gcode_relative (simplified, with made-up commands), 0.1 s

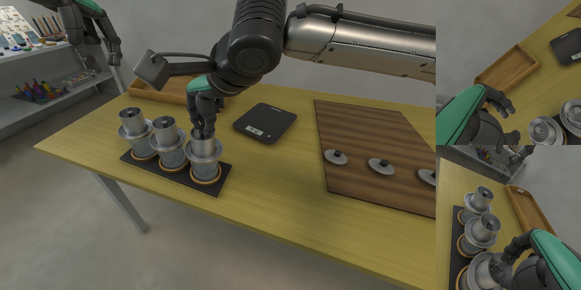R 525 30 314, 7 1 -100, 87 49 7, 18, tips 15 30 124, 24 63 125, 6 64 126, -10 40 66, -21 39 59. L 607 233 419, 1 -1 -100, -94 33 -1, 27, tips 15 -26 125, 24 -67 125, 6 -68 125, -10 -40 66, -22 -39 60. Base. Head 0 24. Camera 236 0 531, 73 0 -68, 0 -100 0

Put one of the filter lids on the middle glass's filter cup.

T1 G91 G1 X-0.4 Y0.0 Z4.6
T2 G91 G1 X0.0 Y0.0 Z0.0 A0.0 B0.0 C0.0 S27.2
